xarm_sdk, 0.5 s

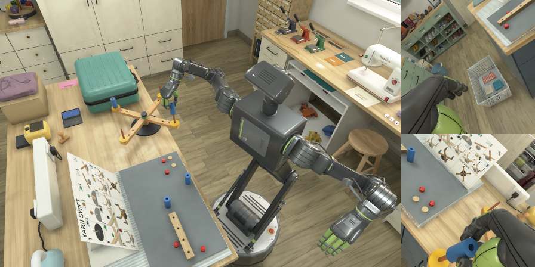R 207 -464 215, -2 7 -100, 100 4 -2, 22, tips 15 28 124, 24 65 125, 6 64 125, -10 43 56, -22 42 51. L 199 474 206, 0 1 -100, -98 17 0, 96, tips 15 12 123, 21 -106 124, 4 -106 125, -13 -107 122, -28 -104 102. Base. Camera 814 460 1150, -46 -52 -72, -75 66 0
right.set_servo_cartesian([206.8, -464.4, 215.2, -179.0, -4.3, 92.3])
right.set_gripper_position(193)
right.move_thumb(14.6, 27.6, 124.5)
right.move_index(23.9, 64.9, 125.4)
right.move_middle(5.8, 63.8, 125.3)
right.move_ring(-9.8, 43.0, 56.1)
right.move_little(-21.7, 41.6, 50.7)
left.set_servo_cartesian([199.1, 473.9, 206.0, 179.9, 0.3, -100.0])
left.set_gripper_position(850)
left.move_thumb(15.1, 12.0, 123.1)
left.move_index(21.1, -105.7, 124.2)
left.move_middle(4.0, -106.2, 125.3)
left.move_ring(-12.5, -106.9, 121.5)
left.move_little(-28.1, -104.4, 102.2)
base.move(0.0, 0.0, 0.0)

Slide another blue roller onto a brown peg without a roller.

right.set_servo_cartesian([208.0, -465.6, 210.7, -179.0, -4.3, 92.3])
right.set_gripper_position(61)
right.move_thumb(16.4, 39.5, 121.5)
right.move_index(22.7, 58.4, 123.6)
right.move_middle(5.7, 59.8, 123.9)
right.move_ring(-10.0, 42.8, 56.0)
right.move_little(-21.2, 41.2, 51.5)
left.set_servo_cartesian([199.2, 473.9, 206.0, 179.9, 0.3, -100.0])
base.move(0.0, -0.1, 0.0)
